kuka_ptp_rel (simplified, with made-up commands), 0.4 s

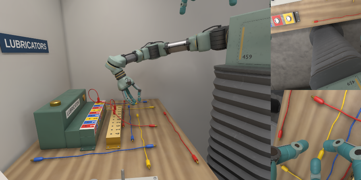R joints 76 59 -89 73 148 -121 87, 427 -421 122, -40 25 -88, 75 -47 -47, 28, tips 0 -22 147, 19 11 147, -19 11 147. L joints 129 9 -85 85 -97 129 -53, 383 -23 518, 0 0 -100, 0 -100 0, 142, tips 0 82 147, 71 -41 147, -71 -41 147. Torso joints 478. Base. Camera 761 344 384, -39 -89 -23, -91 41 -3

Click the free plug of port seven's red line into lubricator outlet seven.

R: PTP_REL {A1 -4.79, A2 -5.62, A3 -0.71, A4 -4.63, A5 4.38, A6 2.87, A7 0.33}
R: GRIP(28.1)
L: PTP_REL {A1 0.09, A2 -0.10, A3 0.17, A4 0.16, A5 0.05, A6 0.01, A7 0.31}
